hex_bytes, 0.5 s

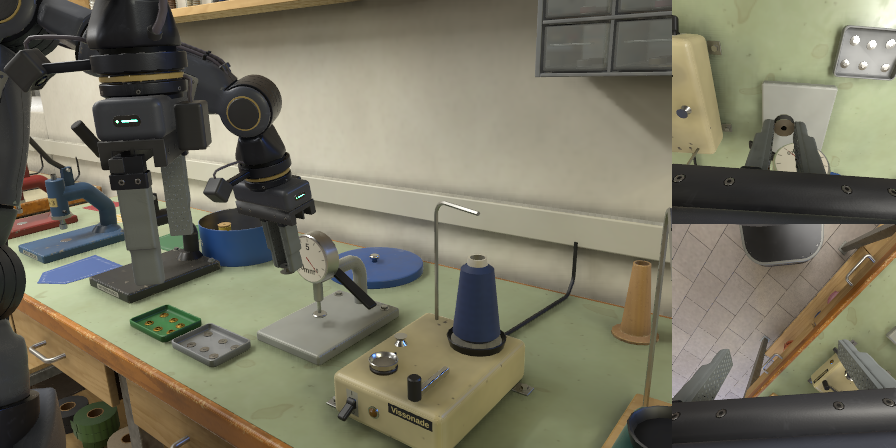R -150 147 457, 0 100 0, -6 0 100, 110. L -85 283 774, 11 98 13, -74 -1 68, 20. Camera 1307, -2 29 96, 100 5 0

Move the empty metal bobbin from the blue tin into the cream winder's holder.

8008008008008008000008842257FA82480F8CDFF5
